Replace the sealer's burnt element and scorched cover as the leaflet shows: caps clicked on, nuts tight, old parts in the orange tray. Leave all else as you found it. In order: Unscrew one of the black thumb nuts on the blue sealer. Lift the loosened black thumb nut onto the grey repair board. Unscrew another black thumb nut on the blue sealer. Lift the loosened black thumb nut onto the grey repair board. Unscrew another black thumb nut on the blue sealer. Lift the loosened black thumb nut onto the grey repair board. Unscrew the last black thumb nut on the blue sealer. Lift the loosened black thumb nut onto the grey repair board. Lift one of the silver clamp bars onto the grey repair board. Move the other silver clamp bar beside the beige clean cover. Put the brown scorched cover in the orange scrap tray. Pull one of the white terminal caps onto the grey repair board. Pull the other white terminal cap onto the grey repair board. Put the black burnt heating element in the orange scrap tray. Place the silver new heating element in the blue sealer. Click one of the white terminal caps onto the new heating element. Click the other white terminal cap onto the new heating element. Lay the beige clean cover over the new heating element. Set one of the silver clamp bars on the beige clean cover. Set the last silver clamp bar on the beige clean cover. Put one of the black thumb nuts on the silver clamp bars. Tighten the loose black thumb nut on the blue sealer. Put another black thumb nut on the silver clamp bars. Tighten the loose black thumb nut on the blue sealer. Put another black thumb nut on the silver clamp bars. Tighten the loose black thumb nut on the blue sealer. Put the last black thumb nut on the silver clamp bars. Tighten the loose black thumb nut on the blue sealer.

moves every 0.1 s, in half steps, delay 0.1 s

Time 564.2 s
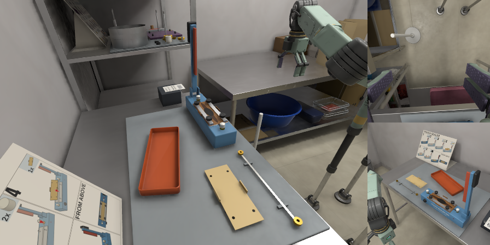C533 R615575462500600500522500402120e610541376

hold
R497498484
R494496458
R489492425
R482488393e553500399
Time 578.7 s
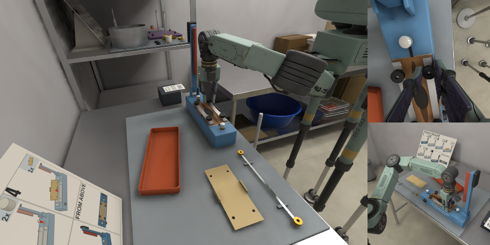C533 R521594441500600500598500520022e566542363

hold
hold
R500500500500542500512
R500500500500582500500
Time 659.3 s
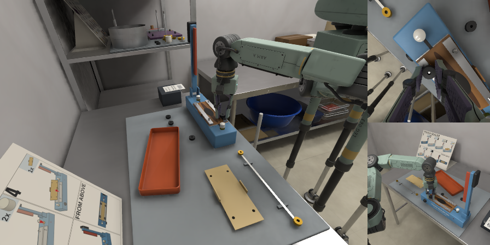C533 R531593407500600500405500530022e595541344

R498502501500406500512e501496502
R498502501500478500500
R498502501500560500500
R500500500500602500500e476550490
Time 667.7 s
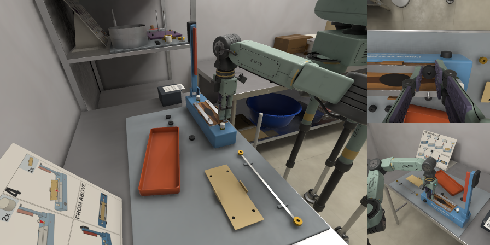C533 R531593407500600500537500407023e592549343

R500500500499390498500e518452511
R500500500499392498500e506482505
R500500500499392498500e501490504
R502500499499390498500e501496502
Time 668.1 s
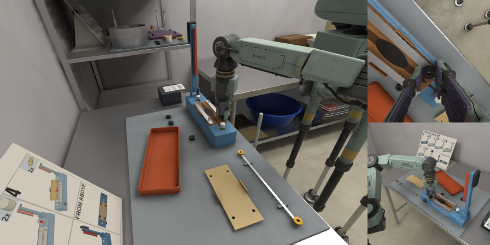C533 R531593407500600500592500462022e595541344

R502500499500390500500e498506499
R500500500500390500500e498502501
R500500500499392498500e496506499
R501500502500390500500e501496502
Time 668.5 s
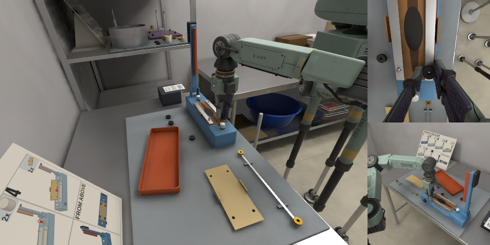C533 R531593407500600500592500540022e595541344

R501500502500390500500e498500501
R501500502500392500500e498500501
R501500502500390500500e498504499
R501500502500390500500e501494502
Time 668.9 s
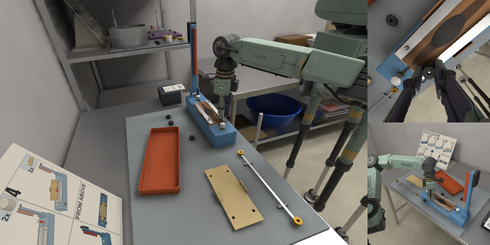C533 R531593407500600500535500594022e595541344

R501500502500392500500e501496502
R499500502500390500500e498504499
R499500502500392500500e498500501
R499500502500392500500e500498500
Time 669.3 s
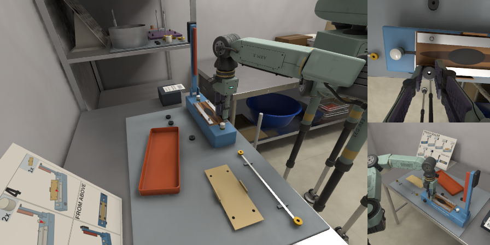C533 R531593407500600500455500589022e595541344

R498500501500390500500e501496502
R498500501500390500500e498506499
R498500501500392500500e501494502
R498500501500392500500e503490503
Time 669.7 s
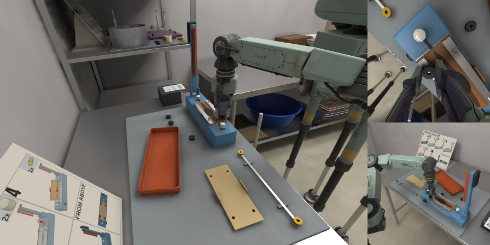C533 R531593407500600500405500530022e595541344

R498500501500398500500e503492503
R498500501500432500500
hold
hold
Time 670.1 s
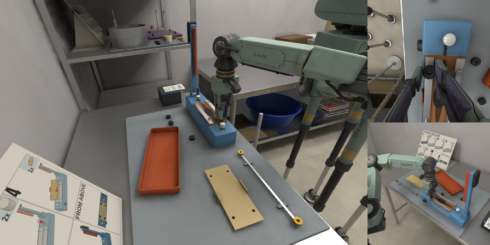C533 R531593407500600500407500464022e596539345

hold
R498500501500544500512
R498500499500590500500e478544490
R498498501500610500500
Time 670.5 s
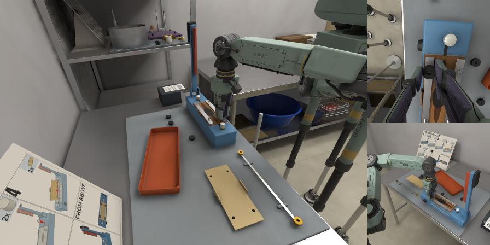C533 R531593407500600500402500482025e594543344

R500500500500610500500
R500500500500610500500e488528495
R500502500500608500500e495514497
R500500500500608500500e500500500
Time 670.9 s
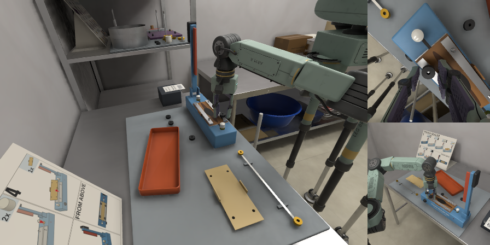C533 R531593407500600500414500551034e592549343

R500500500500608500500e500502500
R500500500500608500500e500500500
R500500500500610500500e499504498
R500500500500608500500e502496499
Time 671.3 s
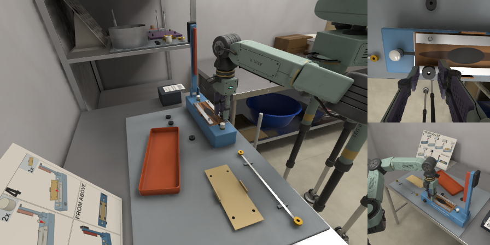C533 R531593407500600500477500597034e592550343

R500500500500610500500e500500500
R500500500500608500500e500500500
R501500502500608500500e498502501
R500500500500610500500e502494501
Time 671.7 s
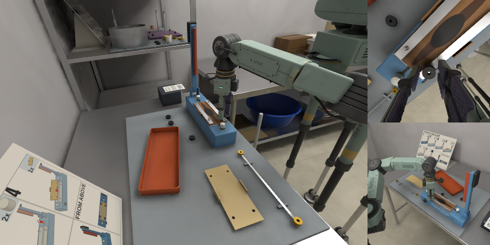C533 R531593407500600500553500585034e592550343

R500500500500608500500e500500500
R500500500500610500500e500500500
R500500500500610500500e496504501
R500500500500608500500e502498499
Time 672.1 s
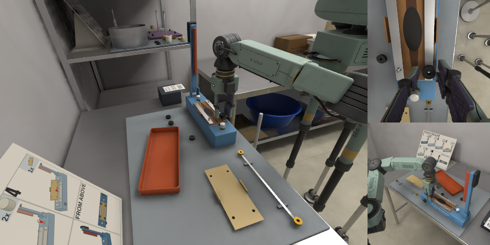C533 R531593407500600500598500520034e592550343

R500500500500608500500e500500500
R500500500500608500500e501496502
R500500500500610500500e498502501
R500500500500610500500e500500500
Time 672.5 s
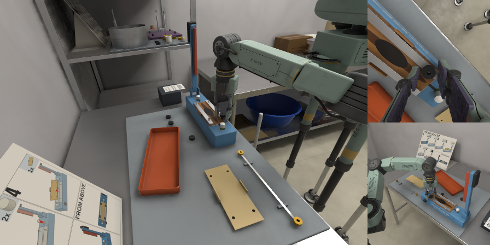C533 R531593407500600500582500443034e592550343

R500500500500600500466e500500500
R500500500500564500500
R500500500500520500500
R500500500500462500500
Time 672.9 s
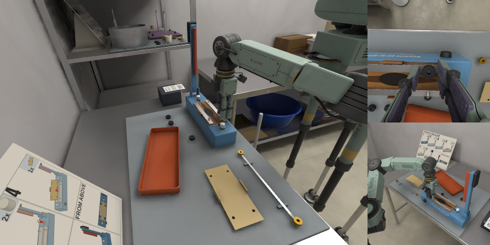C533 R531593407500600500528500404030e591550342

R500500500499416498500e517458508
R500500500500394500500
R502500499500392500500e517460510
R502500499500388500500e507482504
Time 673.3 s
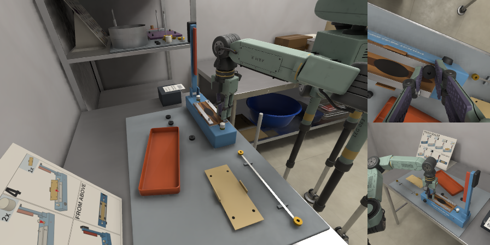C533 R531593407500600500569500428023e594544344

R502500499500390500500e503490503
R500500500500392500500e500500500
R500500500500390500500e498506499
R501500502500390500500e500500500
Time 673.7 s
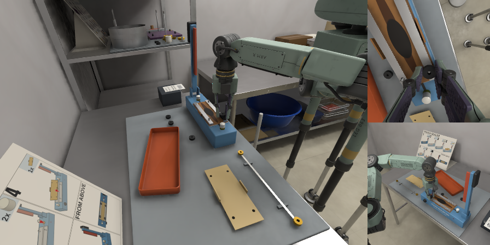C533 R531593407500600500600500501022e595541344

R501500502500392500500e500498500
R501500502500390500500e502494501
R501500502500390500500e498506499
R501500502500390500500e498504499
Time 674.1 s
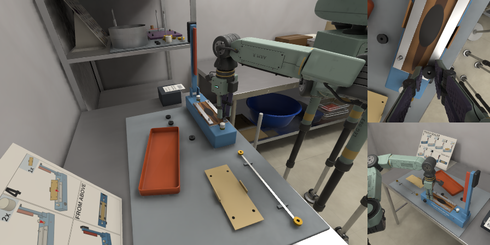C533 R531593407500600500568500573022e596541344

R501500502500390500500e498504499
R499500502500390500500e501494502
R499498502500390500500e502498499
R499498502500390500500e498504499
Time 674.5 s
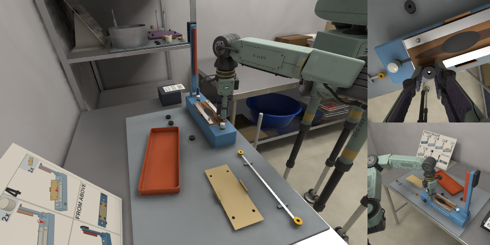C533 R531593407500600500495500600022e595541344

R498496501500390500500e500498500
R498496501500390500500e501496502
R498496501500392500500e501492504
R498494501500390500500e496502501
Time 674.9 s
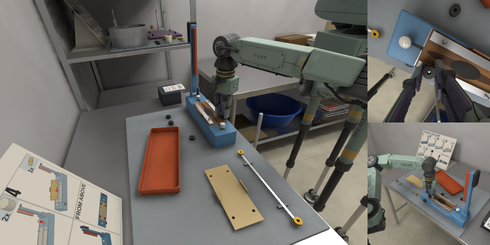C533 R531593407500600500424500565022e596541344

R498494501500392500500e501492504
R498496501500390500500e503490503
R500498500500396500500e503490503
R500498500500436500500
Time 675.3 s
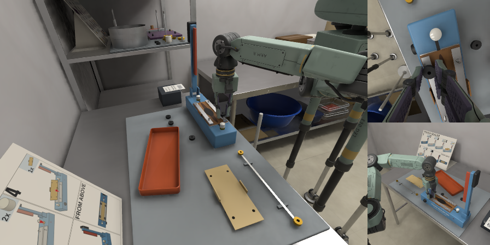C533 R531592407500600500400500490022e596539345

R500500500500476500500
hold
hold
R498488499
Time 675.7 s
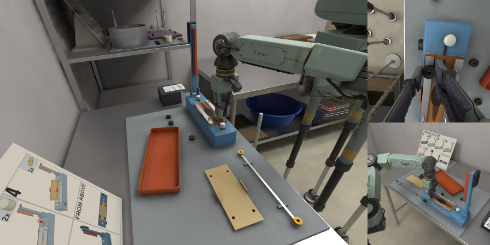C533 R531592407500600500407500462022e596538345

R494478493
R477478480
R458486464
R436494446500502500500e478516502
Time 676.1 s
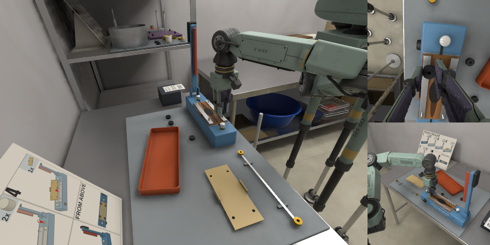C533 R529588405500600500407500462022e596537346

R422500433e470522503
R419516428498502501500
R424534432498504501500
R444562450
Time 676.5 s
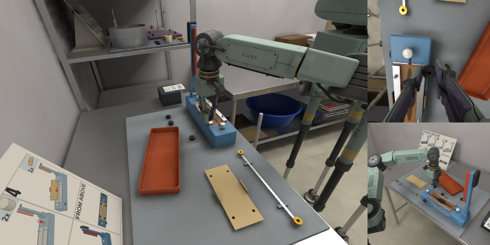C533 R514589392501600501407501463022e590541346

R461582466499502502500
R478584481499502502500
R492570494499502502500
R498552501
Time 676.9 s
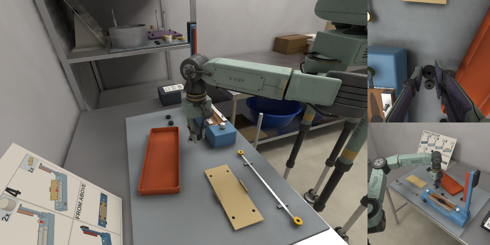C533 R505606384501600500406501465022e586551345

R500536500
R500520500
R500508500500500500514
hold
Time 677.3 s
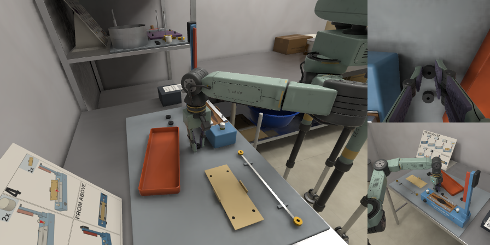C533 R504613384500600500406500466022e586553345

hold
hold
hold
hold
